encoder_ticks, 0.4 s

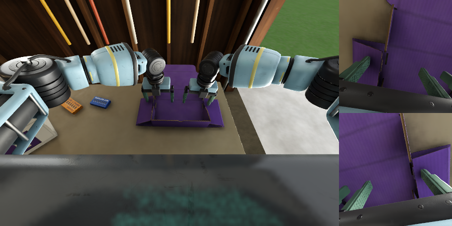R joints 100 27 -104 83 91 -69 58, 526 -131 903, 0 9 -100, -5 -99 -9, 110. L joints 97 14 -99 73 87 -75 57, 535 48 908, 1 -5 -100, -5 -100 5, 110. Torso joints 488. Base. Head 0 56. Camera 124 0 1399, 56 0 -83, 0 -100 0
3186,2358,867,2989,3080,1258,2713,110,3153,2206,927,2877,3037,1193,2694,110,488,0,0,2048,2047,2685

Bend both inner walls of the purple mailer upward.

3219,2433,886,3038,3100,1223,2682,110,3171,2228,922,2899,3053,1193,2690,110,488,0,0,2048,2048,2685
